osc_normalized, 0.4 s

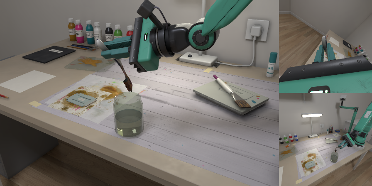R 478 86 251, 96 17 -24, 29 -70 65, 13. Camera 80 557 448, 50 -74 -45, -84 -54 -3

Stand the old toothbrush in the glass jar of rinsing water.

[0.000, -0.008, -0.100, 0.000, 0.000, 0.000, 1.00]
